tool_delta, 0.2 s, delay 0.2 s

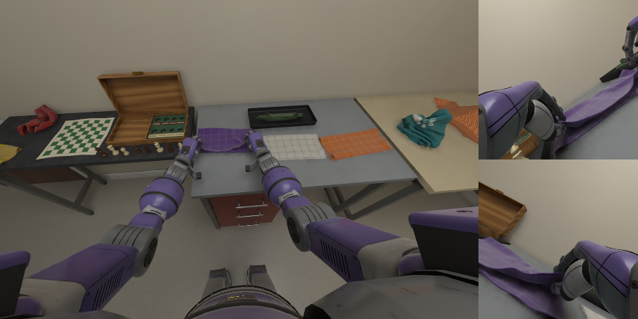R 43 593 533, -26 71 66, -13 -70 70, 3, tips 15 39 124, 24 57 126, 6 57 125, -10 41 63. L -193 594 502, 12 71 69, -11 70 -70, 2, tips 16 -38 123, 23 -55 126, 6 -54 123, -10 -40 62. Base. Head -5 55. Camera 1425, 0 82 57, 100 0 0

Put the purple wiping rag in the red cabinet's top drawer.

R500500500500500500513t500493501i500506500m500506500r500499503 L500500500500500500514t499506501i500493500m501491502r500500504 B500500500
